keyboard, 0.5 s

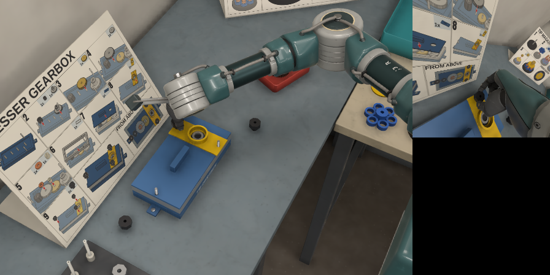R -67 967 791, -1 100 -1, -13 0 99, 9, tips 8 30 123, 17 64 125, 6 45 63, -10 43 56, -22 41 51. Base. Camera 1043, 0 79 61, 100 0 0

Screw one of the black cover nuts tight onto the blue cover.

> s1 e1 x9 thumb 2 0 0 B 0 0 -0.1
